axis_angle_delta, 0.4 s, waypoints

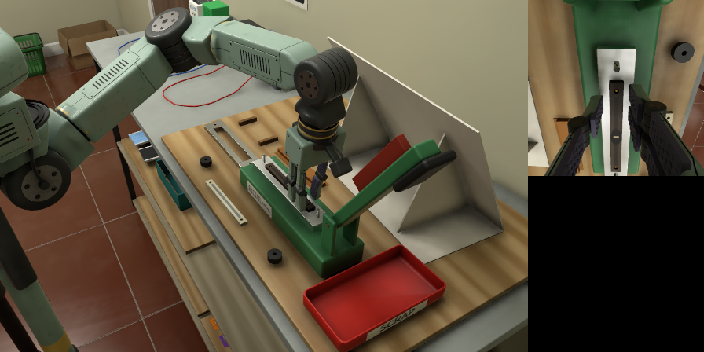R 517 -396 106, 6 14 -99, -92 40 0, 28. Camera -28 -731 638, 62 49 -61, 60 -80 -3

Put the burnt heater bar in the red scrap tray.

position: 0.0 0.1 -0.6; rotation: -0.99 0.05 0.09 0.1; gripper: 1.2
